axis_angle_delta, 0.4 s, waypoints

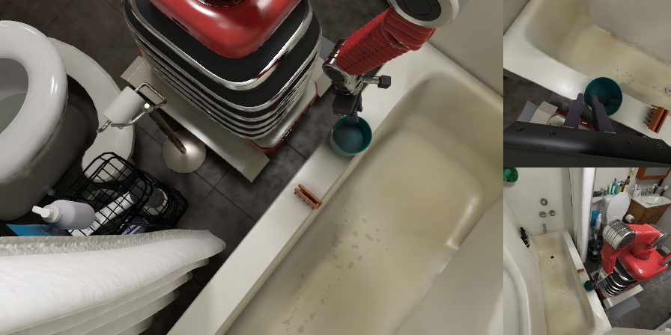R 434 43 508, 34 4 -94, 30 -95 6, 22. Camera 412 -389 1749, -8 11 -99, 78 63 0

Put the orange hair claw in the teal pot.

position: -0.1 -7.8 3.0; rotation: 0.22 -0.12 -0.97 8.9; gripper: 6.0
